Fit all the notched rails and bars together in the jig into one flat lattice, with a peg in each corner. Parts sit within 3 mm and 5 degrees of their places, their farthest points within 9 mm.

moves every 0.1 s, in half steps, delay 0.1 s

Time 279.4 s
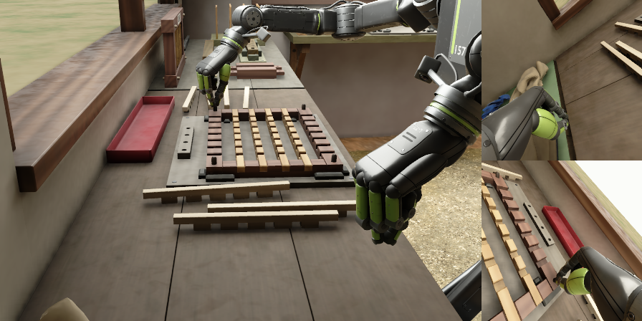C521 R483582567499600500415500447000t514544624i516554626m506544567r490541560l479541554e572538610 L540572381501600501598499521000t514462623i519451625m506456568r490459560l479460555e634518355

hold
R503508499t502505498i501493497
R504494493499498497500t501497500i500500499m500499503r500500502l501499502
R509472470499492502500t501487500i499508499m500500505r501498504l500499504
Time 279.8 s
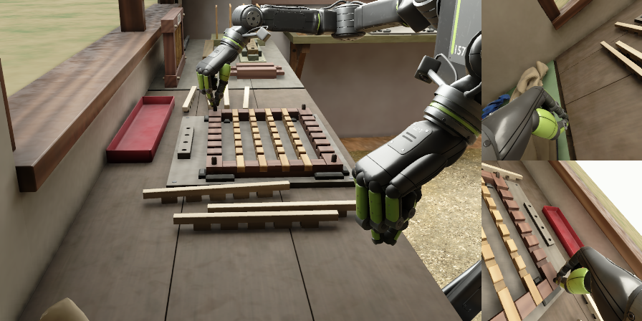C521 R484581567500600500415500447000t514544624i516555626m506544567r490541560l479541554e572538610 L540572381501600501598499521000t514462623i519451625m506456568r490459560l479460555e634518355

R515454446498488503500t501485500i499511500m500498505l500500503
R524460421498482503500m500499503r500499503l500500503
R529480400498476503500m500500502
R530494391497474505500r500500502
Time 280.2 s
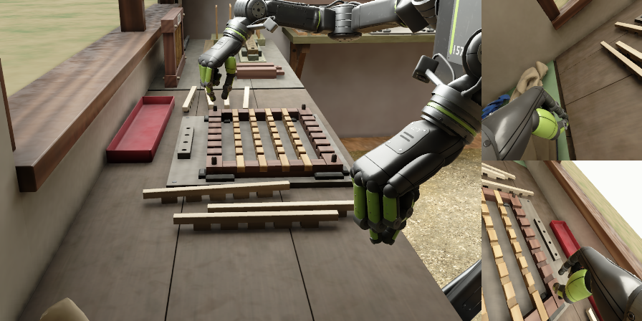C521 R487575554498600499421498438009t515530624i515564626m506543573r490540564l479540558e571538609 L540572381501600501598499521000t514462623i519451625m506456568r490459560l479460555e634518355

R530498391495474504500r500501502l500499501
R530498391496474502500
R530498391496474502500
R532498393495474504500
